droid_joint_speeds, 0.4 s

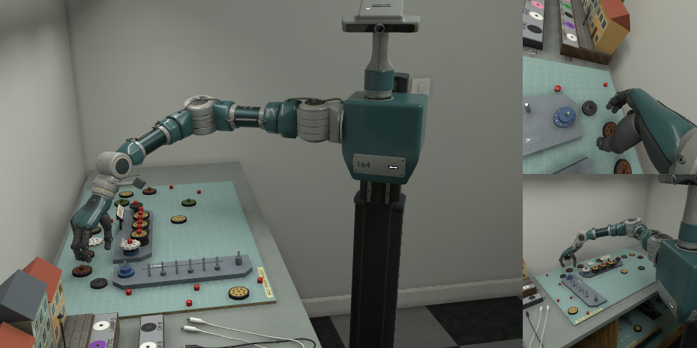R joints 84 92 -99 75 101 -39 -12, 466 -622 79, 0 1 -100, 99 -16 0, 57, tips 15 10 125, 24 82 125, 6 83 126, -10 40 66, -21 39 60. Torso joints 678. Base. Camera 1489 213 702, -89 -34 -32, -35 94 -1

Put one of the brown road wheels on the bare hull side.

[-0.11, -0.19, -0.03, -0.54, 0.54, 0.00, -0.58, 0.40, 0.000, 0.000, 0.000, 0.000, 0.000, 0.000, 0.000, 0.000, 0.000, 0.000, 0.000, 0.000, 0.000, 0.000, 0.000, 0.000, 0.000, 0.000, 0.000]
